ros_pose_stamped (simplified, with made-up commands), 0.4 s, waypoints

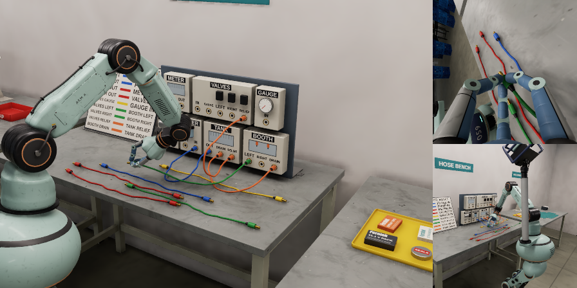R 430 33 72, -15 76 -63, 11 -62 -77, 9, tips 0 -12 147, 13 3 145, -12 2 145. Base. Camera -787 -1092 748, 79 50 -35, 53 -85 1
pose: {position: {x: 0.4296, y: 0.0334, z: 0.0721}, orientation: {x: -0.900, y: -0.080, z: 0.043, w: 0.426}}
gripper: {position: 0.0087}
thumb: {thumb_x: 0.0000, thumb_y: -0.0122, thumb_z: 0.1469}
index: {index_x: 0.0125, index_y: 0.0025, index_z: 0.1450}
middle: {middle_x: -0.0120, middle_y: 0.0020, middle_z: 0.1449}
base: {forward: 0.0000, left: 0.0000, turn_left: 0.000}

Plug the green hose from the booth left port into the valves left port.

pose: {position: {x: 0.4772, y: -0.0200, z: 0.1268}, orientation: {x: -0.912, y: 0.131, z: -0.060, w: 0.384}}
gripper: {position: 0.0000}
thumb: {thumb_x: 0.0000, thumb_y: -0.0119, thumb_z: 0.1469}
index: {index_x: -0.0042, index_y: 0.0000, index_z: 0.1363}
middle: {middle_x: 0.0047, middle_y: 0.0004, middle_z: 0.1369}
base: {forward: -0.0004, left: -0.0001, turn_left: 0.000}
